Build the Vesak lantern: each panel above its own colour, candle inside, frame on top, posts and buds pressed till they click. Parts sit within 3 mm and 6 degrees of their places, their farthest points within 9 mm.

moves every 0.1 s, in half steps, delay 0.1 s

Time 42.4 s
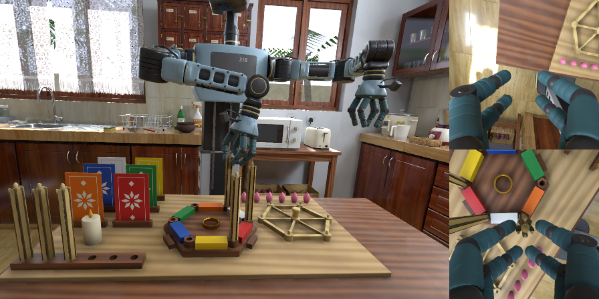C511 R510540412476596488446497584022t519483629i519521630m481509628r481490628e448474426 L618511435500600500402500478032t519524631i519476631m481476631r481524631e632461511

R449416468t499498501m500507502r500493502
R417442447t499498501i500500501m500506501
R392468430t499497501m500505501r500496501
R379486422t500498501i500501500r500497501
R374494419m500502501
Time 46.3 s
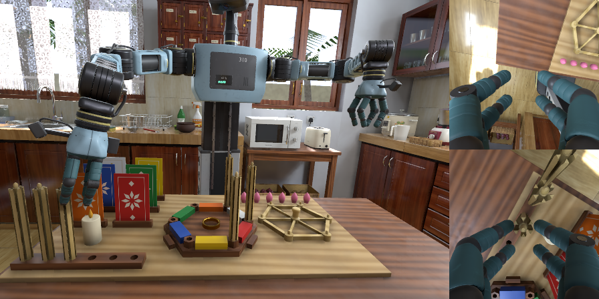C511 R429547355478597486446500584023t519480631i519520631m481520631r481480631e417473433 L618511435500600500402500478032t519524631i519476631m481476631r481524631e632461511

Rt500500499i500502500m500495500r500506500
Rm500495500r500505500
Rt500504499i500492498m500496499r500504498
Rt500510497i500485495m500490495r500510495
R500496503t500514495i500478491m500485492r500516491
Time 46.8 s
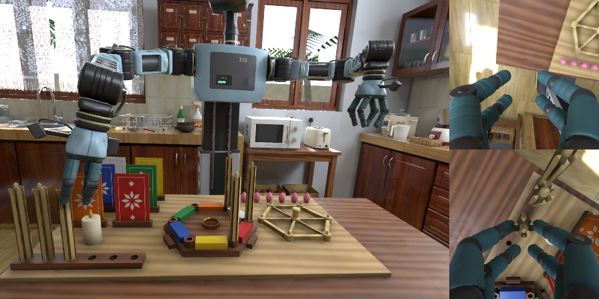C511 R429547355478597486446500584017t519483631i519516631m481512631r481488630e417473433 L618511435500600500402500478032t519524631i519476631m481476631r481524631e632461511

R500482503t500514495m500486493
R500462503r500510495
R500436503
R501414504i500479491
R512396516
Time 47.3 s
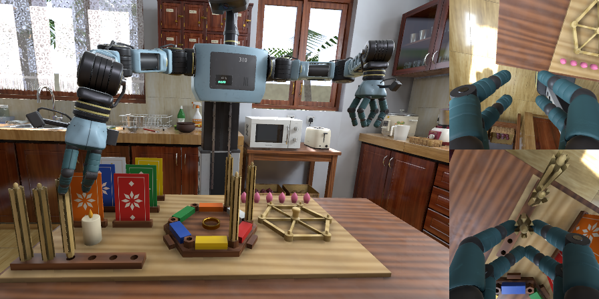C511 R429542355478597486446500584015t519484630i519516631m481506627r481495627e416472434 L618511435500600500402500478032t519524631i519476631m481476631r481524631e632461511

R527392530
R553416556e472460513
R576448578e475474513
R593476593
R601492602503500500500
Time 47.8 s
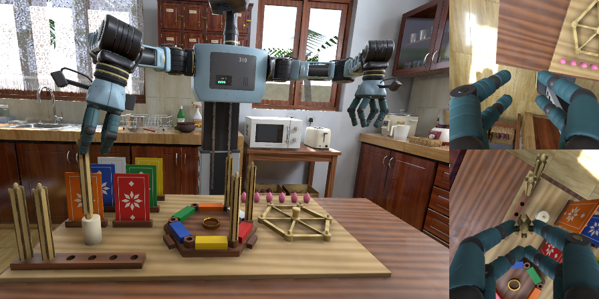C511 R437524364478596485446501584015t519484630i519516631m481506627r481495627e410464437 L618511435500600500402500478032t519524631i519476631m481476631r481524631e632461511

R604498605
R605500607
R605502607503500500500
R605502607
R605502607
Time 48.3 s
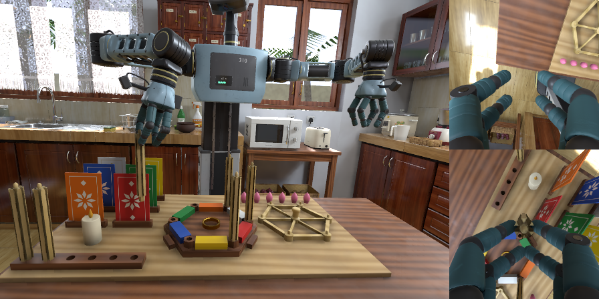C511 R458524384477596485445500584015t519484630i519516631m481506627r481495627e408464438 L618511435500600500402500478032t519524631i519476631m481476631r481524631e632461511

R605502607
R605502607
R601506602
R582528586e560514471
R561554564
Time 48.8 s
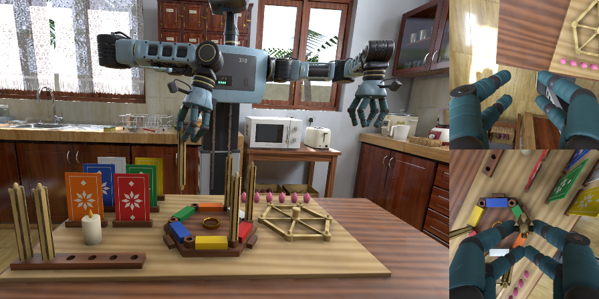C511 R479524404477596486446499584015t519484630i519516631m481506627r481495627e416466433 L618511435500600500402500478032t519524631i519476631m481476631r481524631e632461510

R535566539
R515564521
R504546509
R499524506500500500500
hold
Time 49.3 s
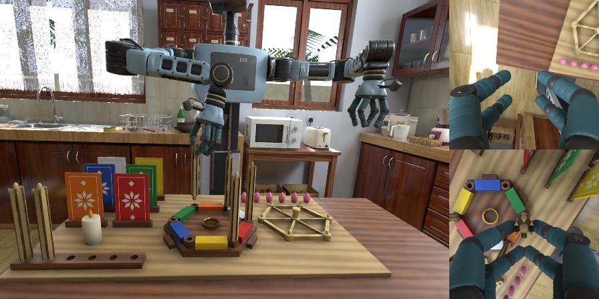C511 R485535411477596487446499584015t519484630i519516631m481506627r481495627e422470430 L618511435500600500402500478032t519524631i519476631m481476631r481524631e632461511

hold
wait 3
R497500500
hold
hold
hold
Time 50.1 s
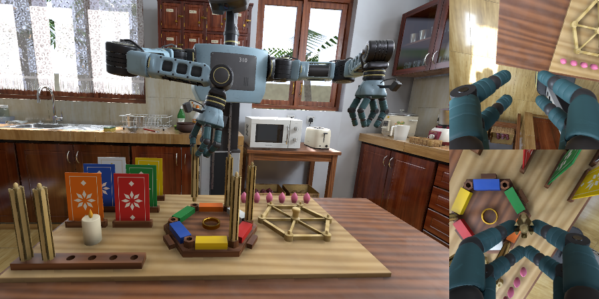C511 R485536411477596487446499584015t519484630i519516631m481506627r481495627e423471430 L618511435500600500402500478032t519524631i519476631m481476631r481524631e632461511

R497504502
R497508502
R497512502
R498514501
R498518501
R498520501
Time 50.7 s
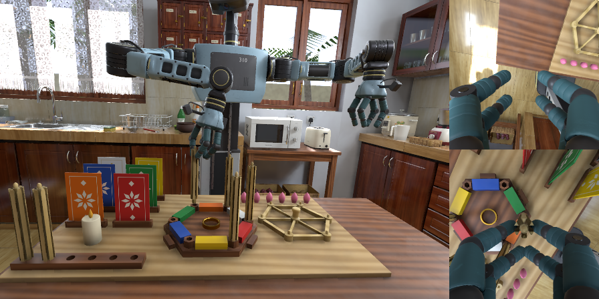C511 R485538411477596487446498584015t519484630i519516631m481506627r481495627e423471430 L618511435500600500402500478032t519524631i519476631m481476631r481524631e632461511

R498522501
R498522501
R497516502
hold
hold
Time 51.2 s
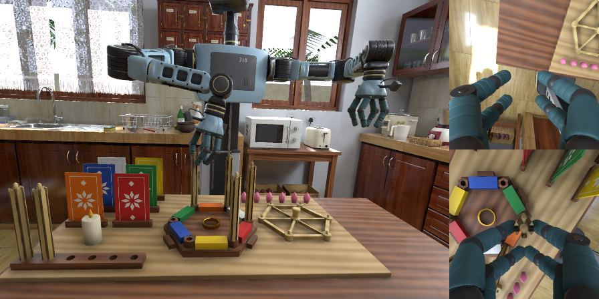C511 R485542411477596487446498584015t519484630i519516631m481506627r481495627e423473430 L618511435500600500402500478032t519524631i519476631m481476631r481524631e632461511

hold
hold
R498508501t500520490i500468482m500480488r500520488
R498516501t500530483i500457469m500469476r500531476
R498524501t500530482i500456467m500468474r500532474
R498528501502500499500m500468474
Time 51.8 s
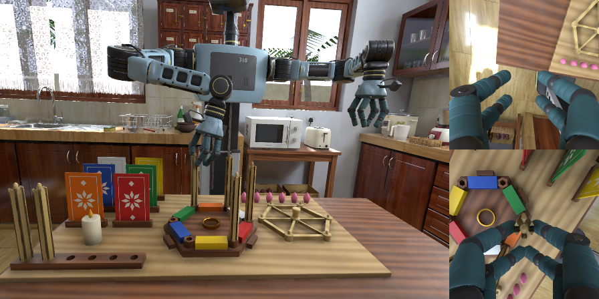C511 R485543411477596486446499584014t519485630i519515631m481505627r481495627e423474430 L618511435500600500402500478032t519524631i519476631m481476631r481524631e632461511

hold
R496524501i500456466
hold
hold
hold
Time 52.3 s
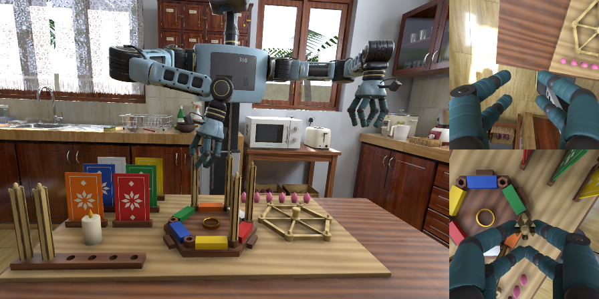C511 R485544411476596486446499584013t519486629i519515631m481505627r481496627e424474430 L618511436500600500402500478032t519524631i519476631m481476631r481524631e632461510

hold
R497510502t500515493i500474487m500482489r500518489
R497504502t500501500i500501500m500499500r500499500
R497498502t500498500i500502500m500502500r500498500
R497490502t500496500i500504500m500504500r500497500
R497474502i500502500
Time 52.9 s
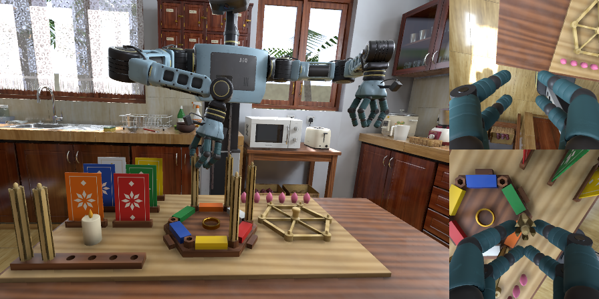C511 R485545411476596487446498584018t519484629i519518631m481507628r481493628e424475430 L618512435500600500402500478032t519524631i519476631m481476631r481524631e632461510

R497454502
R498426504t500500501i500501500m500506501r500493501
R493404498t500499502m500508503r500490503
R468408476m500508503r500490503
R437428452t499498501m500507502r500493502
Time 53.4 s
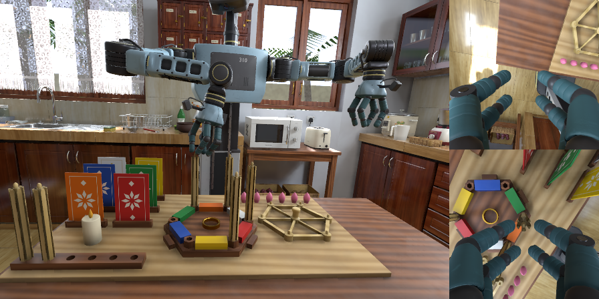C511 R485534411477596487446499584022t519482630i519520631m481513628r481488628e422470430 L618511435500600500402500478032t519524631i519476631m481476631r481524631e632461511

R408456428m500505501r500495501
R392478416r500497501
R384492409499500498500t500499500
R381496408r500498501
R382498406e460490529
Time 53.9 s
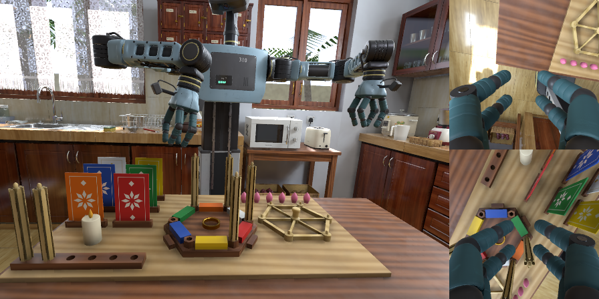C511 R466525395478597488446498584025t518480631i519520631m481520631r481480631e411465436 L618511435500600500402500478032t519524631i519476631m481476631r481524631e632461511

R382500406e473486520
R382500406e482488513
R380500407e490494507
R382498406
R382498406
